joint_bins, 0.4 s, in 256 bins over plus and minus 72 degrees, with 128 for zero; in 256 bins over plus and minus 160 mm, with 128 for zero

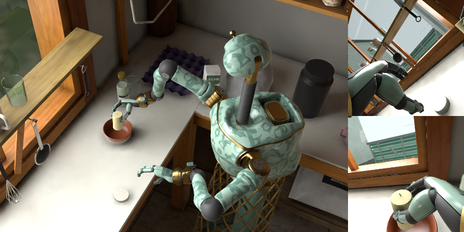R joints 130 23 -32 117 -34 61 85, 448 -357 132, 70 44 -57, 53 -85 0, 36, tips 13 14 104, 17 63 105, 3 63 105. L joints 96 30 59 133 -9 74 -68, 415 -6 152, 57 -30 -77, -68 36 -64, 64, tips 12 -1 105, 18 -77 105, 3 -78 105. Torso joints 770. Camera 678 933 1609, -24 -62 -75, -95 32 3

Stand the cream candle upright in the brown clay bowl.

128 128 127 127 130 127 128 68 128 128 128 128 128 128 128 128 128 128 128 128 128 128 128 128 204 128 128 128 128 128 128 128 128 128 128
